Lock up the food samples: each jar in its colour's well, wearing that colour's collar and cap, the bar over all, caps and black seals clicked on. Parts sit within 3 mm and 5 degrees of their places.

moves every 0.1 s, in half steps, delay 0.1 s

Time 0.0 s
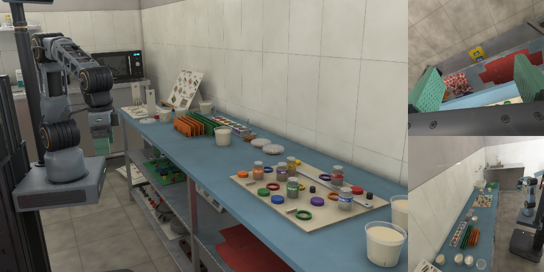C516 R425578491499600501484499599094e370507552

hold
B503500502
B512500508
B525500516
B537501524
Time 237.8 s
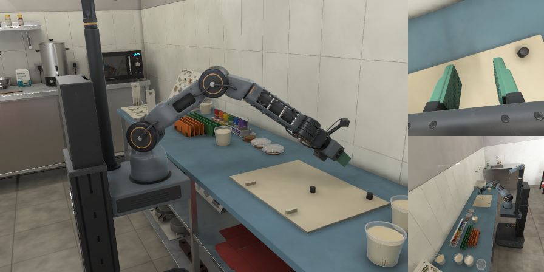C516 R620615538573565521527500404046e509543542

R575518432502522489500
R570520434502520489500
R558524445501516490500
R544524459501514493500
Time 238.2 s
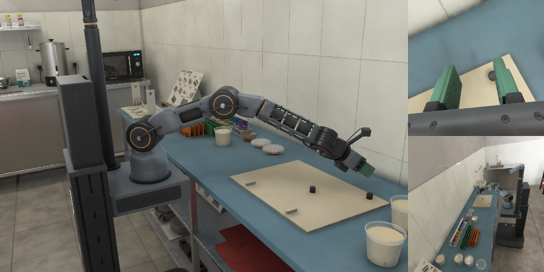C516 R634620525580559511514500401046e517561537

R528520477
R515516489500504497500
R505510497500502497500
R501504498
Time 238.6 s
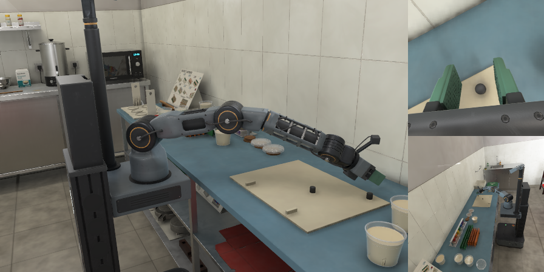C516 R638624521581558508510500400046e519569536

hold
hold
R499508502500500500490
R497520503
R495534503
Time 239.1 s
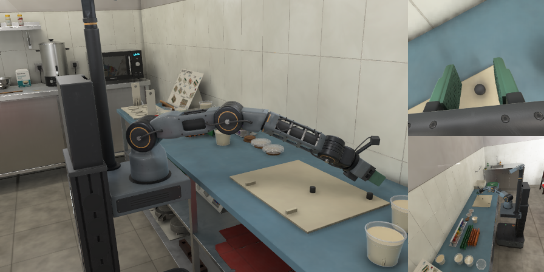C516 R638626522582557508510500400041e519570536

R493544505
R495546503
R497542500
R500528500
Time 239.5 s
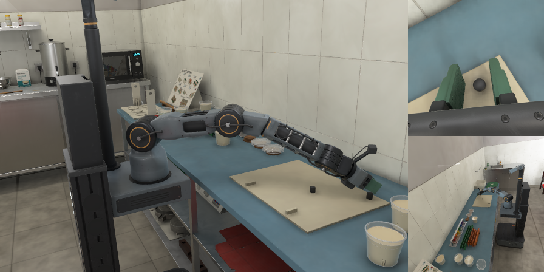C516 R637635522582557508510500400036e519574536

R500518500
R500508500
hold
hold
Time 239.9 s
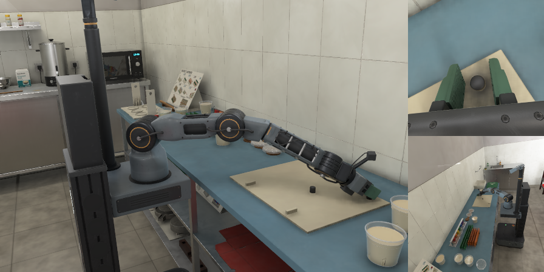C516 R637637522582557508510500400036e520576536

R500500500500500500464
hold
hold
hold
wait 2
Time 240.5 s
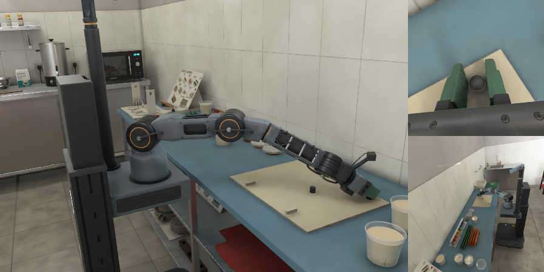C516 R637637522582557508510500400020e520576536

hold
hold
R500498500
R499488502
R498474506
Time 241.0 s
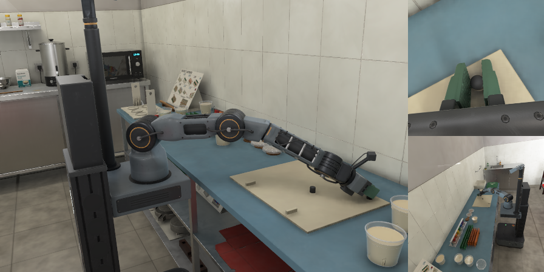C516 R637636522582557508510500400018e520575536

R488464529500496500500
R476462556500492500500
R465466580500488500500
R460472595499484502500
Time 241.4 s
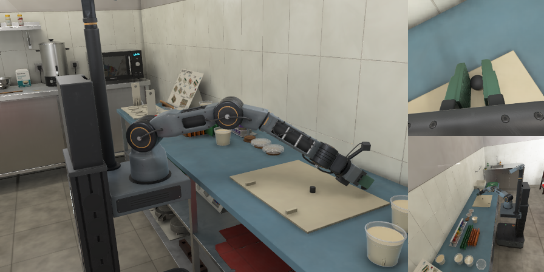C516 R631628535581557513516500401018e517561541

R456476602499482502500
R455478604502482501500
R455480604502482501500
R456482605500482500500
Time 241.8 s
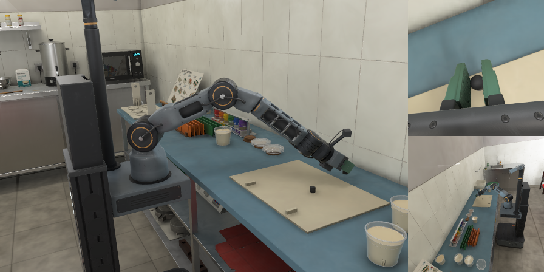C516 R623624554579558522527500404018e513548549

R456482605500482500500
R455480604500482500500
R455480604500482500500
R455482604502482501500
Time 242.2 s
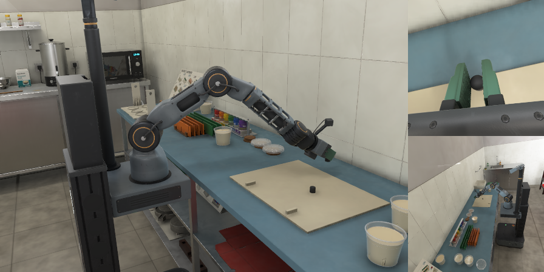C516 R612619579575557533540499408018e508540557

R455484604502484501500
R455484604500484500500
R455484604500482500500
R455484604500482500500
